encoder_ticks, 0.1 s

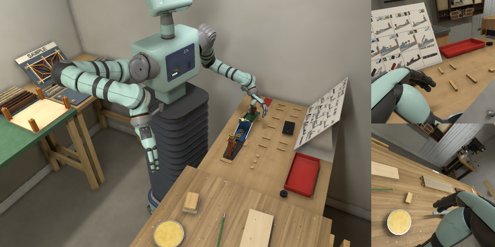R joints 30 114 -28 118 -122 73 -136, 395 -466 421, 1 0 -100, 87 -50 0, 81, tips 13 -10 103, 18 89 104, 3 90 105. L joints -26 32 6 113 68 -48 31, 308 337 92, 18 -54 -82, -95 -30 -1, 68, tips 13 1 104, 20 -79 105, 5 -80 105. Torso joints 432. Base. Camera 935 -827 1081, -56 54 -63, 72 70 -5
2389,3340,1731,3388,663,2880,496,81,13,-10,103,18,89,104,3,90,105,1750,2412,2111,3329,2824,1499,2397,68,13,1,104,20,-79,105,5,-80,105,432,0,0,2048

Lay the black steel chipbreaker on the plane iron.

2389,3340,1731,3388,663,2881,496,81,13,-10,103,18,89,104,3,90,105,1866,2413,2106,3268,2691,1400,2493,68,13,1,104,20,-79,105,5,-80,105,432,0,0,2048
